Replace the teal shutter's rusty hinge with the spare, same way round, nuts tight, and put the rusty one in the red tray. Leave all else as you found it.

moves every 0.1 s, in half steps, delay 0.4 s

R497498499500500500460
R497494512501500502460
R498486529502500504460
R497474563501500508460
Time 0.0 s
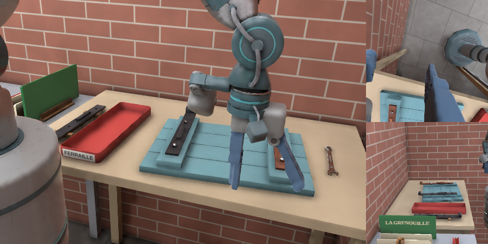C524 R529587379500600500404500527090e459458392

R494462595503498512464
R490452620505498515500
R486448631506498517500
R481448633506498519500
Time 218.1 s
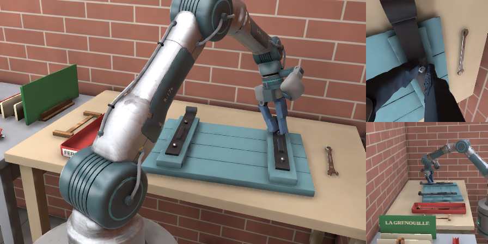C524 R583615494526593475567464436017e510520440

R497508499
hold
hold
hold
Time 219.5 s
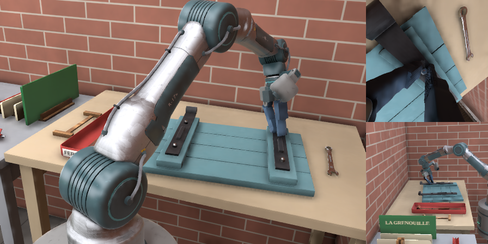C524 R582617493513593465533463413011e516528445

R492506506500598500500
R492506506500598500500
R493506508500598500500
R495506509500600500500
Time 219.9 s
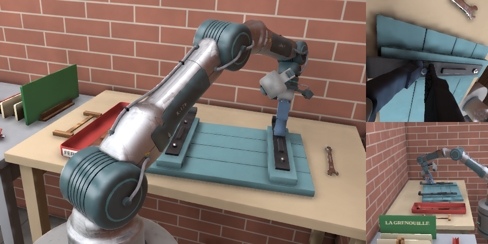C524 R580617493487593465467463413011e525538447

R497506508500600500500
R499506507500600500500
R498506505500598500500
R500506504500598500500
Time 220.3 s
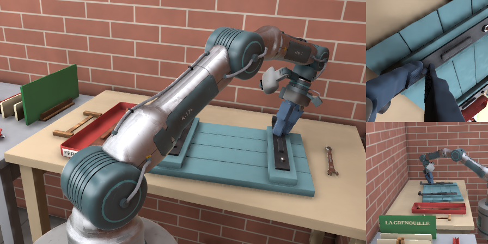C524 R579617494467593482419462456011e531541443

R500506504500600500500
R500506504500600500500
R501508502499600503500
R501508502499598503500
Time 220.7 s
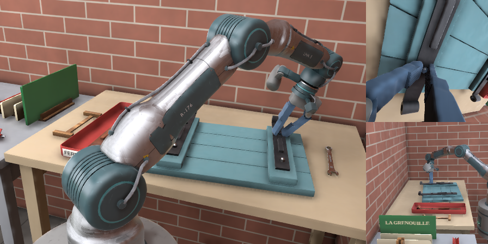C524 R579617496463593509410462520011e530531434

R500508500501598502500
R498508501501596502500
R497508499501592502500
R497508499501582502500
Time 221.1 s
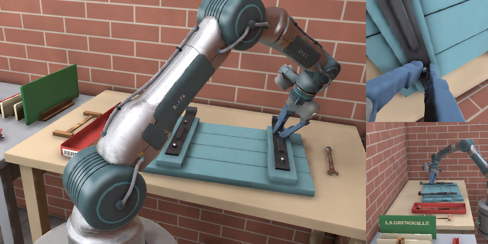C524 R580617498478592531445462574011e523520426

R497508499500574500500
R497508499500568500500
R497508499501562502500
R497510499501556502500
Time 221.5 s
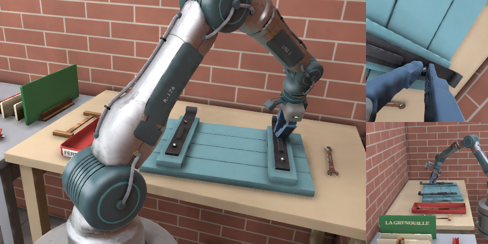C524 R582617498502592539504461592011e514511421

R497508499500554500500
R497508499500554500500
R497508499503552501500
R497508499503554501500
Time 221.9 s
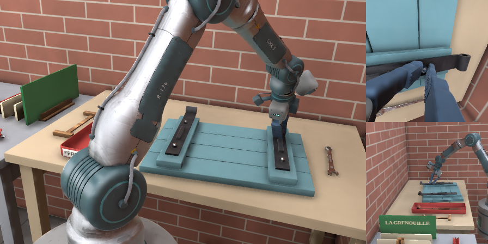C524 R582616497521592533547461579011e508508421

R497508499500554500500
R497508499500546500500
R498508501502536499506
R498504501502520499500
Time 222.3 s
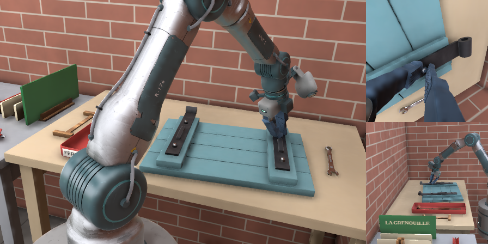C524 R583616497531592524573461556011e505508423

R499498503
R498494501
R498488501
R498488501502502499500
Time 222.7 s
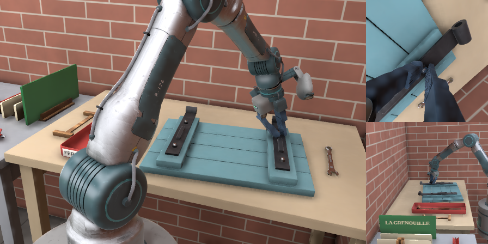C524 R583616496537592512587461530011e504509427

hold
hold
hold
R497494499491482500500
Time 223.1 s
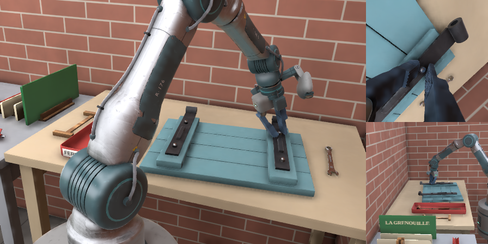C524 R583615497538592511588461527017e504509427

R496492502478460501500
R495492502467436504500
R493490503460418505500
R493488503459408505500
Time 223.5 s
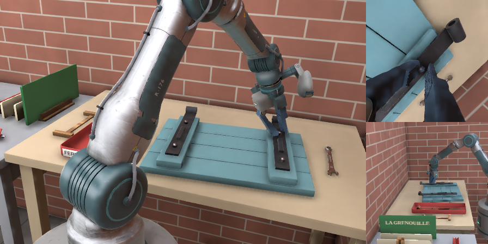C524 R583615497538592511588461528017e503508427

R492488501458406508500
R490492502459404512500
R489496500463402515500
R490498498463400516500
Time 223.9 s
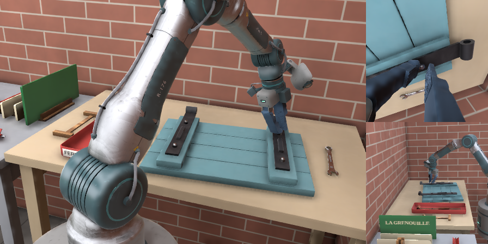C524 R583613497532595505562475575017e505510429

R489498496466400517500
R489500494468400521500
R490500493471398524500
R492498493472398526500
